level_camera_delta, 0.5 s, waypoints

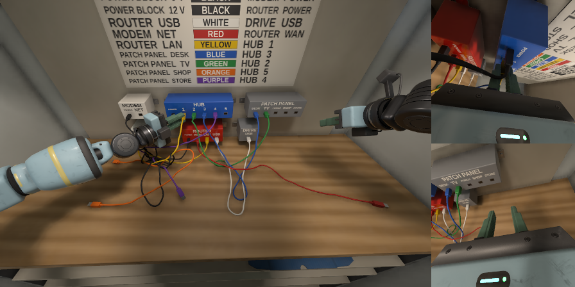R 350 252 398, -8 64 77, 100 1 9, 34. L -127 295 496, 67 -1 75, -3 -100 1, 12. Base. Head 0 40. Camera 476, 0 64 77, 100 0 0

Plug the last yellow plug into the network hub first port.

R501501501500500500500 L494501507500511500488 B500500499
